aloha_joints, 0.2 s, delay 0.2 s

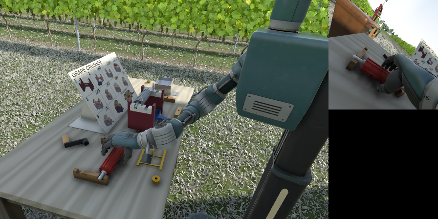R joints 35 6 -85 98 -25 -76 77, 454 195 811, 42 10 -90, 87 24 43, 57, tips 15 11 124, 21 83 126, 4 83 126, -13 83 121, -28 86 110. Torso joints 715. Base. Camera 71 609 1325, 38 -79 -48, -88 -47 8
[0.606, 0.111, -1.489, 1.708, -0.444, -1.333, 1.346, 0.59, 0.015, 0.011, 0.124, 0.021, 0.083, 0.126, 0.004, 0.083, 0.126, -0.013, 0.083, 0.121, -0.028, 0.086, 0.110, 0.715, 0.000, 0.000, 0.000]

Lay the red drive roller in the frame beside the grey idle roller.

[0.605, 0.112, -1.490, 1.709, -0.445, -1.333, 1.347, 0.36, 0.015, 0.024, 0.124, 0.021, 0.071, 0.126, 0.004, 0.070, 0.126, -0.013, 0.071, 0.121, -0.028, 0.074, 0.110, 0.715, 0.000, 0.000, 0.000]
